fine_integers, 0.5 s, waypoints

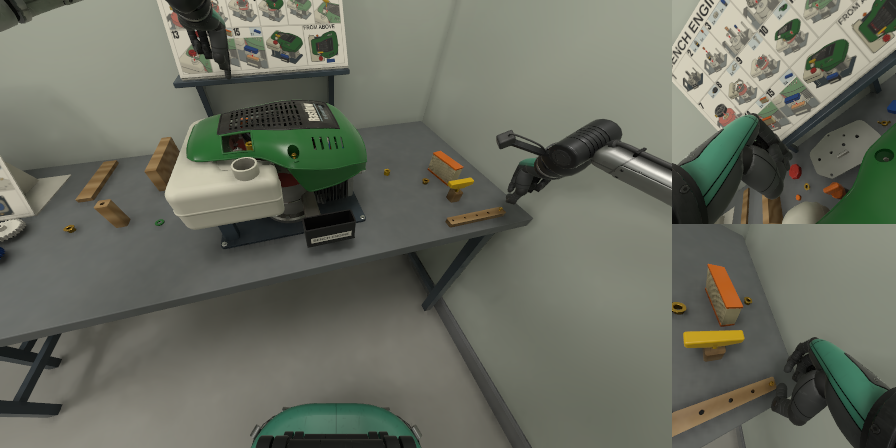R 615 -440 64, -1 0 -100, 86 -52 -1, 8, tips 18 30 107, 18 64 108, 6 43 74, -10 40 66, -22 39 60. L 779 250 292, 18 12 -98, -96 -22 -20, 0, tips 21 -44 80, 17 -48 125, 6 -43 74, -10 -40 66, -22 -39 60. Base. Head 0 35. Camera 184 0 446, 66 0 -75, 0 -100 0
61534,-44010,6413,-27334,-15410,144,843,1772,3025,10655,1760,6418,10755,639,4318,7389,-950,4004,6586,-2151,3921,5969,77904,25025,29157,-23013,18219,-987,0,2135,-4431,8037,1719,-4777,12452,597,-4338,7417,-1019,-4016,6640,-2213,-3863,5979,0,0,0,11,6195

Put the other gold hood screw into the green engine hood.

61753,-44891,5963,-27670,-14885,25,853,1772,3047,10656,1751,6386,10749,636,4339,7341,-957,4009,6543,-2137,3922,5980,77903,25050,29150,-23015,18219,-988,0,2119,-4356,8028,1704,-4770,12471,604,-4290,7477,-1043,-4024,6601,-2234,-3834,5941,-6,15,-1,25,6188
